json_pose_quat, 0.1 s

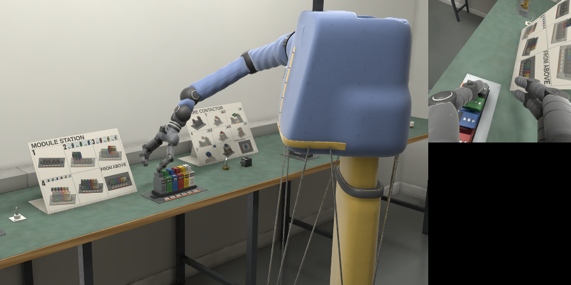R 694 -270 138, 46 47 -75, 82 -54 16, 61, tips 0 -43 178, 15 40 178, -15 41 178. Base. Camera 332 2079 853, 4 -97 -25, -100 -4 1
{"arm": {"position": [0.694, -0.270, 0.138], "rotation": [0.097, -0.811, -0.468, -0.337], "gripper": 0.061, "thumb": [0.000, -0.043, 0.178], "index": [0.015, 0.040, 0.178], "middle": [-0.015, 0.041, 0.178]}, "base": [0.000, 0.000, 0.000]}

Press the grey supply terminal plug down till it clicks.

{"arm": {"position": [0.683, -0.263, 0.150], "rotation": [0.080, -0.808, -0.474, -0.340], "gripper": 0.073, "thumb": [0.000, -0.054, 0.180]}}
